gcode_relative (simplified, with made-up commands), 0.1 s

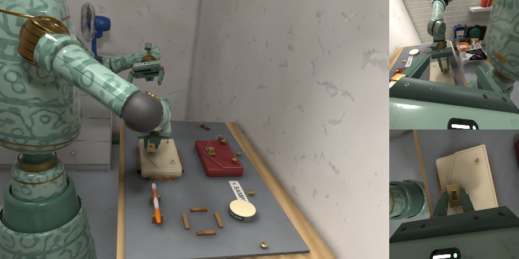R 388 -112 844, 8 49 -87, 98 -17 -1, 29. L 385 42 1030, -34 -89 -31, -87 42 -26, 110. Base. Camera 104 -1114 1396, 37 83 -41, 93 -35 12

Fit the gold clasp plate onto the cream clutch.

T1 G91 G1 X0.1 Y0.2 Z-3.5 A0.0 B0.0 C0.0 S0.0
